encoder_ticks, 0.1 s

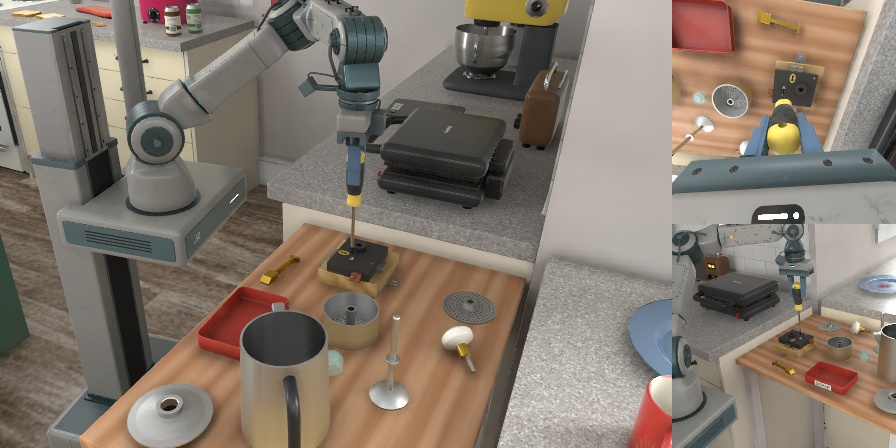R joints -34 54 -95 93 55 92 116, 537 -149 1069, 2 0 -100, -5 100 0, 31. Torso joints 482. Base. Camera 737 -1060 1493, -22 84 -49, 96 26 3
1660,2664,972,3101,2673,3090,3373,31,482,0,0,2048

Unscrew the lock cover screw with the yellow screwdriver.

1661,2664,973,3100,2673,3090,3372,22,482,0,0,2048
